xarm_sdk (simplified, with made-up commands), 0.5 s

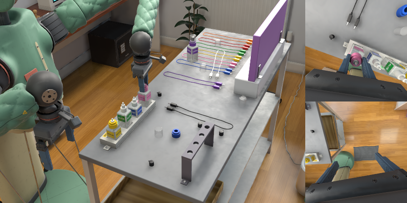R 524 -444 287, 0 0 -100, 0 -100 0, 110. L 540 167 117, 0 0 -100, 0 -100 0, 33. Base. Camera 1051 -1091 998, -29 76 -58, 95 32 -4
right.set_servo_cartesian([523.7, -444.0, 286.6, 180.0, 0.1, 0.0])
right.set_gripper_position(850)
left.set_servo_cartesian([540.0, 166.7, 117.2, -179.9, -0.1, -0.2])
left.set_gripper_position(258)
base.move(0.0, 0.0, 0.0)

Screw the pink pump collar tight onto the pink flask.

right.set_servo_cartesian([523.6, -443.9, 286.6, 179.9, 0.1, 0.0])
left.set_servo_cartesian([539.9, 166.6, 116.2, -180.0, -0.1, -60.7])
left.set_gripper_position(194)
